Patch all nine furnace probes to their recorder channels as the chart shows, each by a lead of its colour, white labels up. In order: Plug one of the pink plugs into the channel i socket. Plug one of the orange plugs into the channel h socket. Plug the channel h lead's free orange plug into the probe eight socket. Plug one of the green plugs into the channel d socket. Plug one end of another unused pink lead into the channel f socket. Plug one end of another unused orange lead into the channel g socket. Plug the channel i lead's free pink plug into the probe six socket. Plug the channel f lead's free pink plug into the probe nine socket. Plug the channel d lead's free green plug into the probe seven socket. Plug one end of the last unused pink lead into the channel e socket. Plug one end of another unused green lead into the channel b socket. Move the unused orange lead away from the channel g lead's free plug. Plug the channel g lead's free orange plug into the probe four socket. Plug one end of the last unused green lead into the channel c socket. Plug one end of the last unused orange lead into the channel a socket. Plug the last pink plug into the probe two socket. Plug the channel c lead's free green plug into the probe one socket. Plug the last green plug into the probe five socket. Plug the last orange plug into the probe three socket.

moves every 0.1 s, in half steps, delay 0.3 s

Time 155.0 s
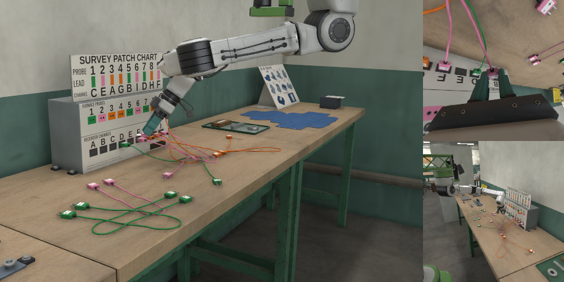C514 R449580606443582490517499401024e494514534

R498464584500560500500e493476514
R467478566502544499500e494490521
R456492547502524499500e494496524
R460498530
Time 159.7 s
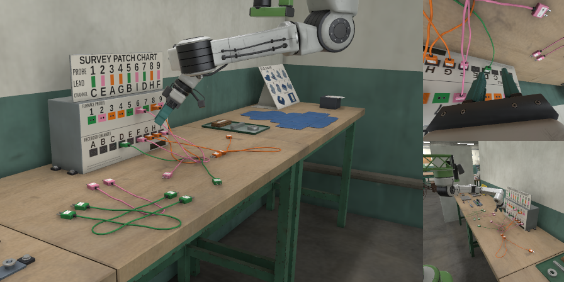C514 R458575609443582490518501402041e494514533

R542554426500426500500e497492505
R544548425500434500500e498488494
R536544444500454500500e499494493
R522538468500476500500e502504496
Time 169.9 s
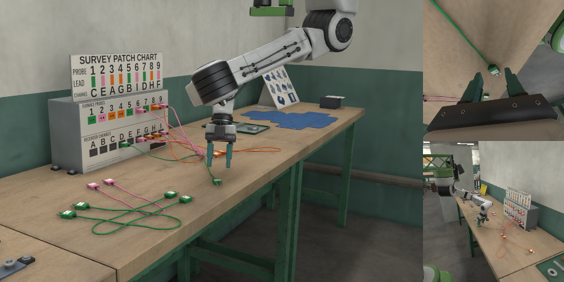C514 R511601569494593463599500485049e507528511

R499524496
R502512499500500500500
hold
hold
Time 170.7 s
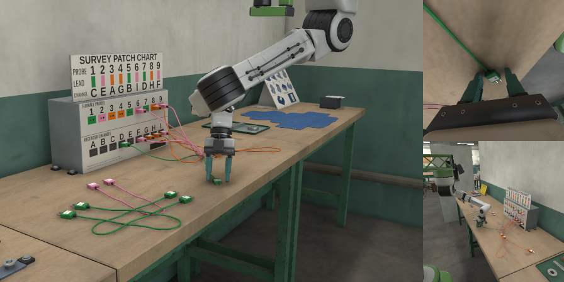C514 R511610564495593463599500486049e510531507

R501500502500500500462
hold
hold
hold
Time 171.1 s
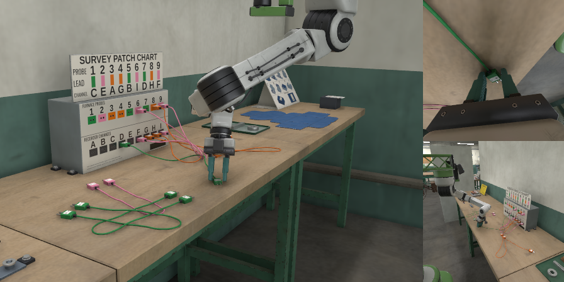C514 R510610564495593463599500486029e510531507

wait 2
R495468504500506500500e487476501
R489434512500516500500e476456505
R473414539500538500500e460440527
R460412567500558500500e448430550
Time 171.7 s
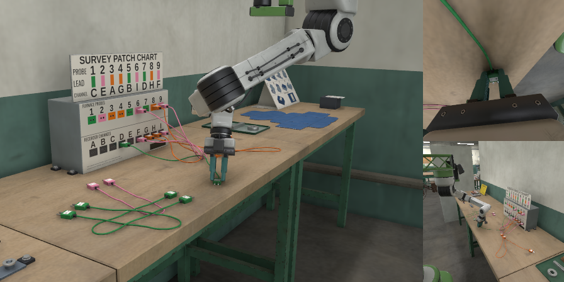C514 R511610565495593463599500486024e510531508

R453424583500572500500e448428569
R453440589500578500500e457434566
R452452592500580500500e466440561
R454458590500582500500e475448548
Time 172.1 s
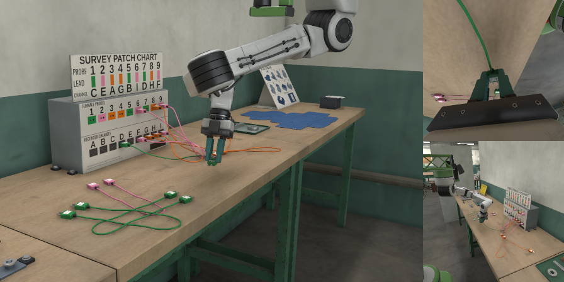C514 R505594572485593465592500461024e502519513

R454460590501582502500e485462534
R454460590503580500500e493482522
R455460592502580499500e498506513
R452460594500580500500e495496515
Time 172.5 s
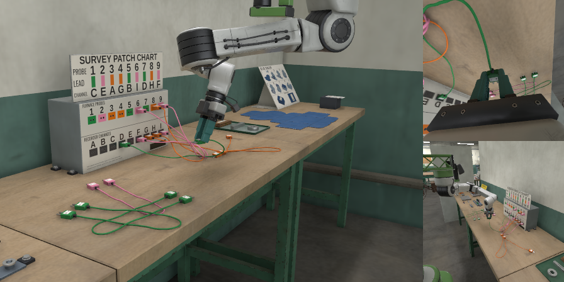C514 R494582594467593481548499412024e494504528

R444462597501580502500
R433464600501578502500
R418470595500566500500e492482539
R410480589500550500500e492494549
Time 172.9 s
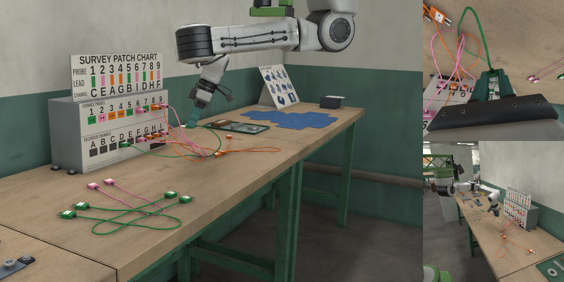C514 R485574611463593500499500400024e493504531

R413490570501528502500e494500551
R423496551e497508548
R439498537e499510541
R456500525e499504533
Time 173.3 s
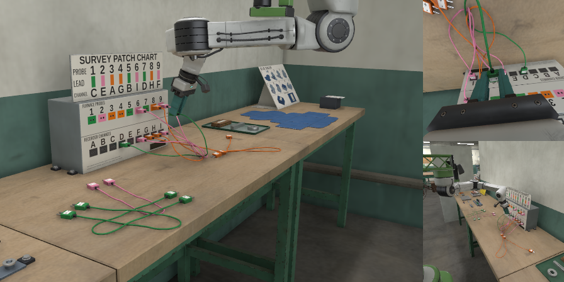C514 R469568632467593517453500412024e491500540

R472504514e500504521
R481500509e501502513
R488500505e499498508
R494500502e500502506
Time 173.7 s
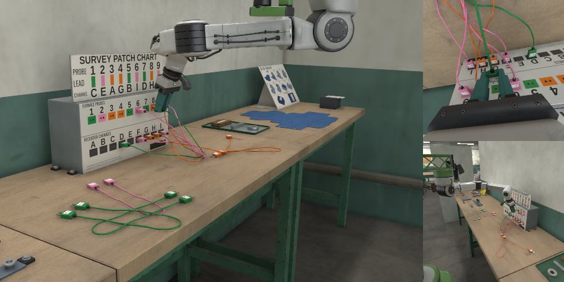C514 R455568641468593519449500414024e491502550

R498498501e500502503
Re500498500
hold
hold
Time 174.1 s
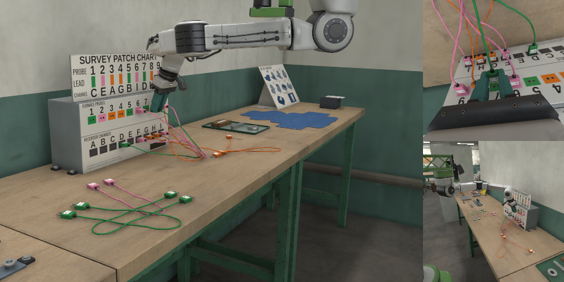C514 R453568642467593519449500414024e491502551

R491500505
R481502511500502500500
R478502514
R479498513
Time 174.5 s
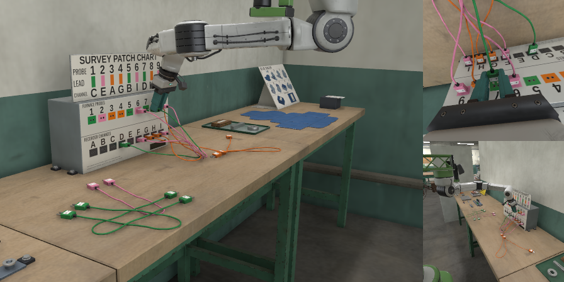C514 R453568642467593519449500414024e491502551

R479498513
R470498518
R465500520
R460500524
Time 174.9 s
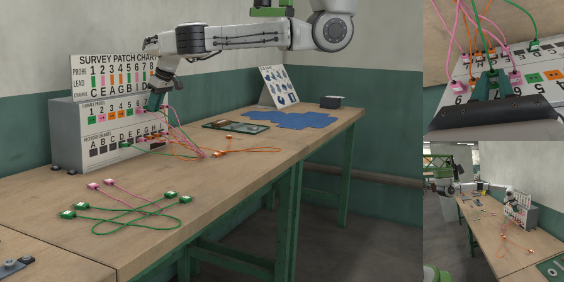C514 R449568644470594518448500414024e491503556

R462502523
R487504509
R498502501
R507502496
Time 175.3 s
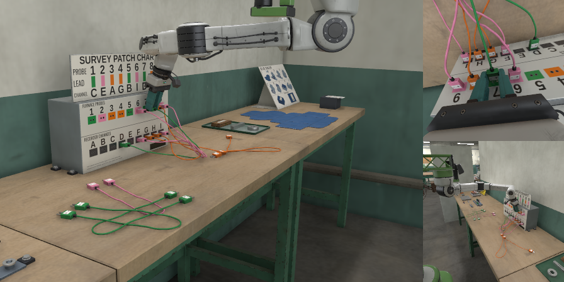C514 R446567646470594518448500414024e491503558

R510502494
hold
hold
R501500502
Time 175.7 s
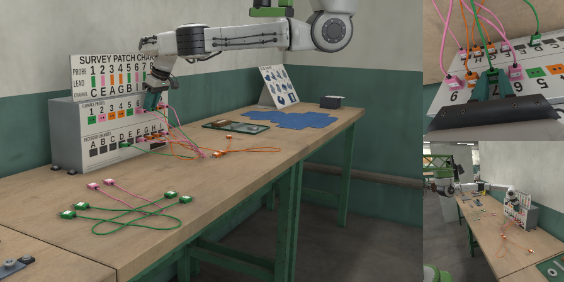C514 R446568646467593519449500414024e491503557

R494500505e500496516
R487500509e502498514
R482500510e502500511
Re501500507
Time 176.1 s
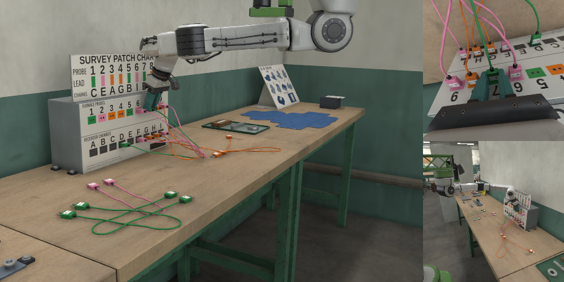C514 R446568646467592520448500414024e491504557

hold
R494502502
R503502497
R505502496
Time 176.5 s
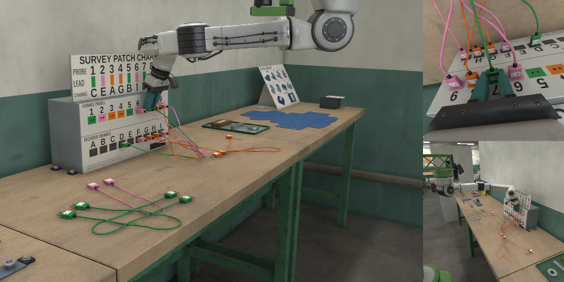C514 R445568646469593518449500414024e491503559

hold
hold
R504500499499502498510
hold
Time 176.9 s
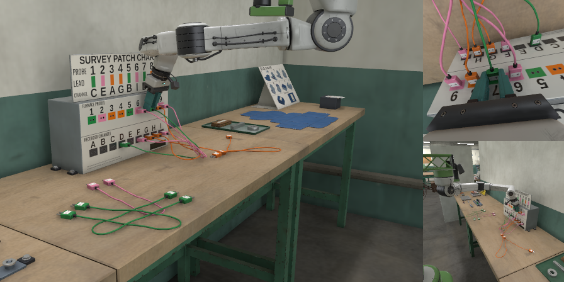C514 R446568646467593520449500414024e491503557

hold
R504500499500500500500
hold
hold
R503498497
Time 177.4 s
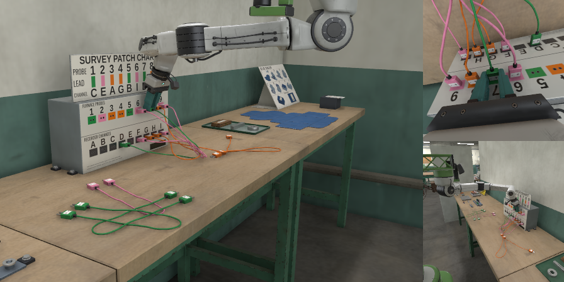C514 R446568646468593520448500415024e491503557

R519484486
R536472469
R543470439501502502500e498476425
R536482413501504502500e504482398
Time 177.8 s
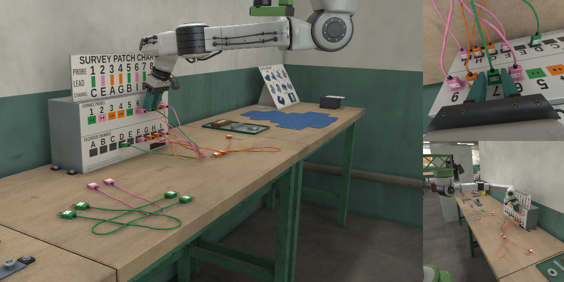C514 R446568646468593520448500415034e491503557

R512504394503506503500e514510382
R489526390504506505508e524544387
R474542390504508505500
R465542395505510506500
